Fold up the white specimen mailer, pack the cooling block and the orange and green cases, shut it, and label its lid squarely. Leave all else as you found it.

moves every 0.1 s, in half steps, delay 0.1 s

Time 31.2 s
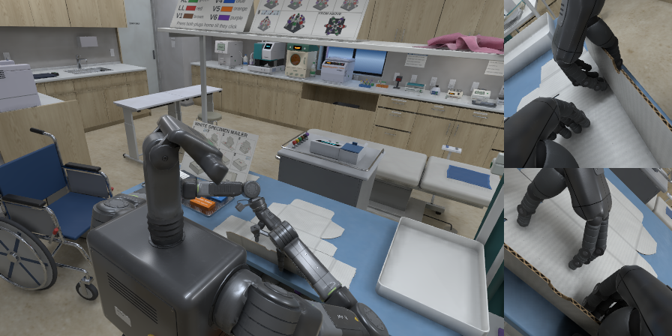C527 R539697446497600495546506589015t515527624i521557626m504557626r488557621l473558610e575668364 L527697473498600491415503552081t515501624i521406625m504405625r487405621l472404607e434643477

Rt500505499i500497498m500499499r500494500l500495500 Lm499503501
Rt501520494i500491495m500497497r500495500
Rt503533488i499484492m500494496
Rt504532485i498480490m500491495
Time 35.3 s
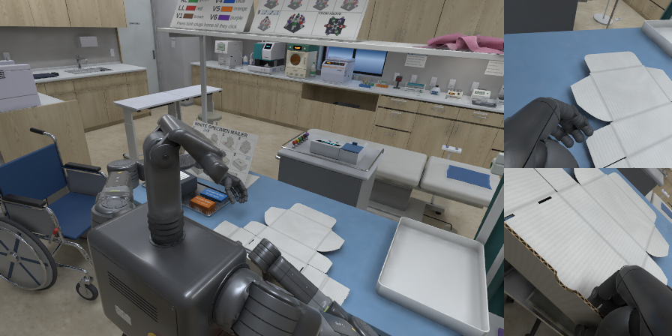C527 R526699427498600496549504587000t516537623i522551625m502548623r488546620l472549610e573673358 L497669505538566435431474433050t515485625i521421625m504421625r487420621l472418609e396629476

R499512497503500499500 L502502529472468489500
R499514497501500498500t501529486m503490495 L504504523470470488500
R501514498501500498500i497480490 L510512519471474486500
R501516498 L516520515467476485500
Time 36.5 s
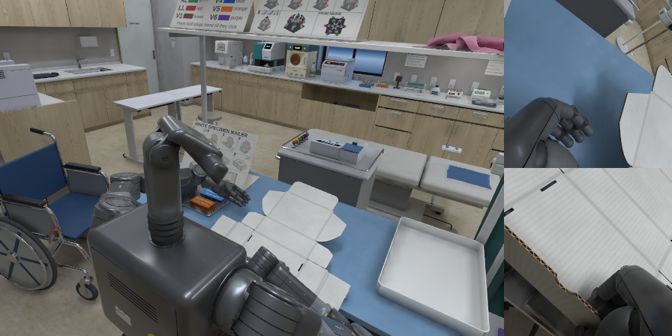C527 R526703428500600501548499588000t515536623i521550625m503548623r488545619l472549610e572675355 L502674514572524435450453427050t515485625i521421625m504421625r487420621l472418609e398640474

R501504496i499483491m502491494
L503496499
hold
hold
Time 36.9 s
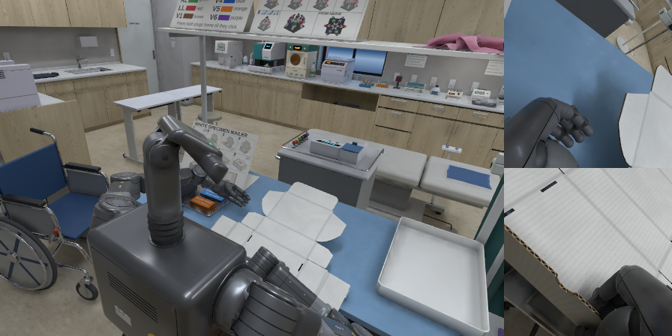C527 R526703428500600501548499588000t515537623i520550625m503548623r488545619l472549610e573675355 L502674515572524435450453427050t515485625i521421625m504421625r487420621l472418609e398640474

hold
L526512493496500499500
L551526490493500495500
L569534483490500492500
L571528479492498493500e552526504
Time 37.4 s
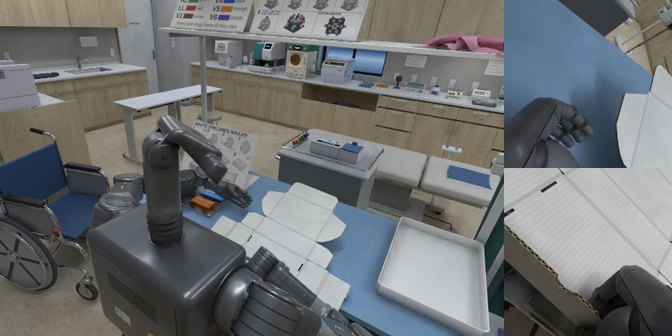C527 R526703428500600501548499588000t515537623i520550625m503548623r488545619l472549610e573675355 L506676514572522435450452428050t515485625i521421625m504421625r487420621l472418609e401642475

L566518468494498493500e540516501
L564508459496498494500
L562504452497498497500
L563502450497498497500
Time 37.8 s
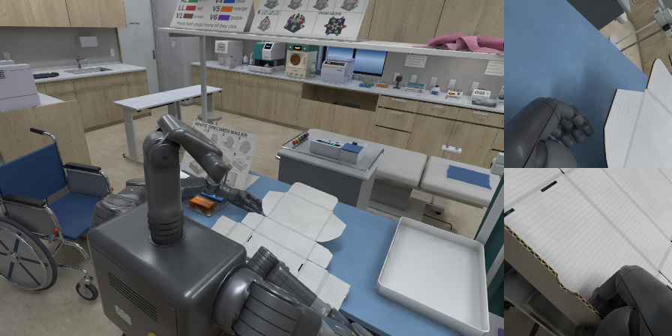C527 R526703428500600501548499588000t515537623i520550625m503548623r488545619l472549610e572674355 L520680508574515434447452430050t515485625i521421625m504421625r487420621l472418609e411647475

L561500451497496497500
L553500452497496497500t500498500i500502500m500502500r500503500l500502500
R503502499489502506500 L533498461499498497500t500495499m500501500
R504500501480502513500t501531485m502490494r501500500 L510496476501500496500t501486498i500506500m500503500
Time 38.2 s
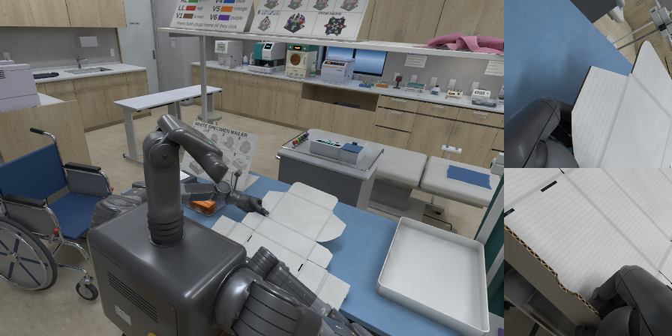C527 R526703428500600501548499588000t515537623i520550625m503548623r488545619l472549610e572674355 L531681500575512435448452430049t515485625i521421625m504421625r487421622l472419609e415649475

R504496501471500519500 L494496487503502497500t500497500i500502500m500501500
R504494501468500520500 L492496488505502498500t499504501m500501500
R502494501468500522500m500492495 L492494488505502498500t499507501i500498500
R502494501468500522500i499481490m499493495r499500500 L492494488505502498500
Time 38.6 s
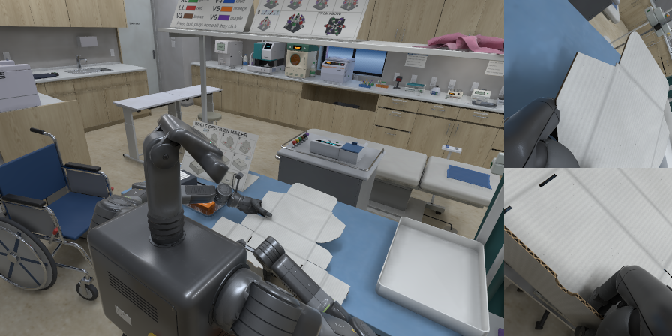C527 R526702428489598483548520586000t515536623i520549624m506548624r489546620l472549610e572673360 L531680496575512435446454429042t515481624i521424625m504423625r487423622l472420609e413649475

R500494500467498523500i499482490m498495496e507478531 L492492488506502496500
R500492500467498523500e515466532 L494492489506502496500
R503490499470500522500m500493496r500499500e520460532 L494490489507502494500
R504486501470502520500e518460531 L496488490509502495500t500498500i501500500m500502500r500503500l500502500
